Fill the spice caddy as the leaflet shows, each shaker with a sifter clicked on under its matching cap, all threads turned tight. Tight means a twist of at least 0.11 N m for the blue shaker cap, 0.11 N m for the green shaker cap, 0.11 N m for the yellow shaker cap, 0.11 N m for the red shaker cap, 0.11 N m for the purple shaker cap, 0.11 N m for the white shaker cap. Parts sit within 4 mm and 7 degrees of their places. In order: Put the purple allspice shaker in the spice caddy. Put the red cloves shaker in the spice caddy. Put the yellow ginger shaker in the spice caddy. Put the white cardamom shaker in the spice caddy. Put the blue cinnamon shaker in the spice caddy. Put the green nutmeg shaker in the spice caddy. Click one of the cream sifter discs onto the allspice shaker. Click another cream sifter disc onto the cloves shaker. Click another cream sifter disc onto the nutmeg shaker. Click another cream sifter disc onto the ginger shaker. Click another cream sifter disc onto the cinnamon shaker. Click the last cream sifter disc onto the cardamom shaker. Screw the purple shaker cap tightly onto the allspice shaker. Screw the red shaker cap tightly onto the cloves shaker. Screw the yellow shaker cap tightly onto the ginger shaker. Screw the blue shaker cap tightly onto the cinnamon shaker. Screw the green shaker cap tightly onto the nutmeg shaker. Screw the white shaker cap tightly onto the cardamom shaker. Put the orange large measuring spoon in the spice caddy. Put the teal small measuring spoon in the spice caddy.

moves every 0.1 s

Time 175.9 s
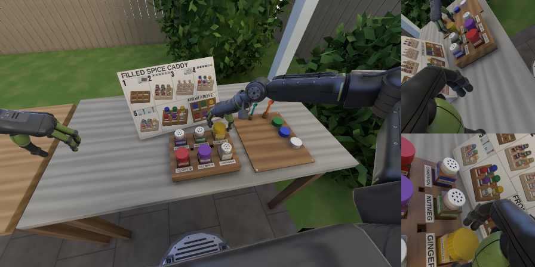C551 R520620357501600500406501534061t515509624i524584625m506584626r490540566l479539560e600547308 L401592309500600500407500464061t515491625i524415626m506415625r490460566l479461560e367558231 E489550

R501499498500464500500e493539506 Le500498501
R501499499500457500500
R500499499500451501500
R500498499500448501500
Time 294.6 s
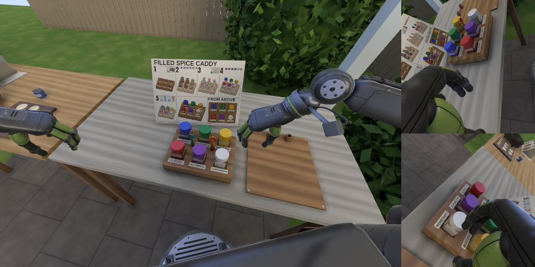C551 R542596318500600500401500512043t515518624i524576626m507576625r490540566l478539559e627552275 L401591309500600500407500464061t515491625i524415626m506415626r490460566l479461560e367558231 E489550

hold
hold
hold
hold
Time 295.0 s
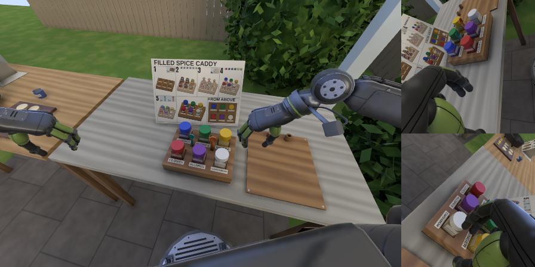C551 R542596318500600500401500512043t515518624i524576625m507576625r490540566l478539559e627552275 L401591309500600500407500464061t515491625i524415626m506415625r490460566l479461560e367558231 E489550

hold
hold
hold
hold
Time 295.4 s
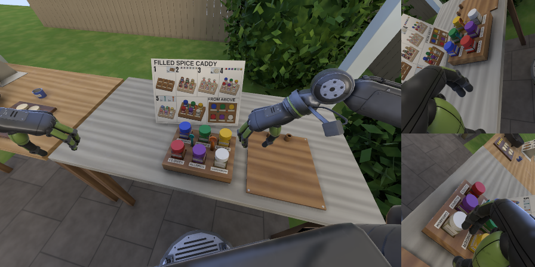C551 R542596318500600500401500512043t515518624i524576625m507576625r490540566l478539559e627552275 L401591309500600500407500464061t515491625i524415626m506415626r490460566l479461560e367558231 E489550

done
